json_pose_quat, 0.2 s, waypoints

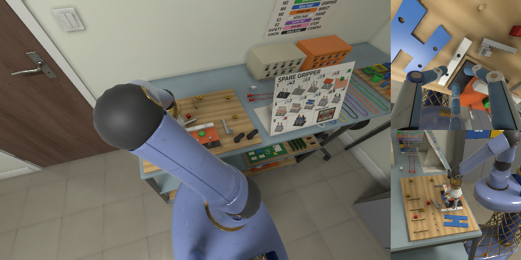R 406 105 69, -1 -12 -99, -1 -99 12, 38, tips 0 -27 147, 23 14 146, -23 13 146. Base. Head -15 57. Camera 7 132 728, 52 -14 -84, -27 -96 0
{"arm": {"position": [0.406, 0.105, 0.069], "rotation": [0.059, 0.998, -0.007, -0.003], "gripper": 0.038, "thumb": [0.000, -0.027, 0.147], "index": [0.023, 0.014, 0.146], "middle": [-0.023, 0.013, 0.146]}, "base": [0.000, 0.000, 0.000], "head": [-0.269, 0.999]}

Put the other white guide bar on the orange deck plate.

{"arm": {"position": [0.406, 0.106, 0.057], "rotation": [0.060, 0.998, -0.002, 0.001], "gripper": 0.043, "thumb": [0.000, -0.029, 0.147], "index": [0.026, 0.014, 0.146], "middle": [-0.026, 0.015, 0.146]}}
